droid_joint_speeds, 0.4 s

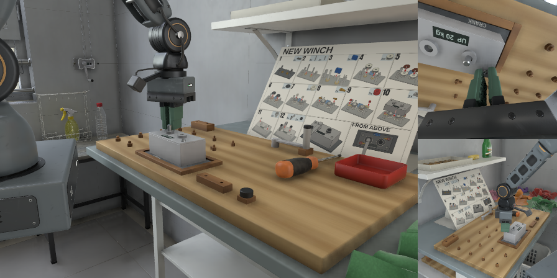R joints -16 12 128 0 40 -29, 390 97 87, 0 0 -100, -71 70 0, 8. Torso joints 449. Camera 234 -589 219, 33 92 -24, 94 -34 0

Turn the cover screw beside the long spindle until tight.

[0.07, 0.01, -0.01, 0.01, 0.00, 2.02, 1.00, 0.000]
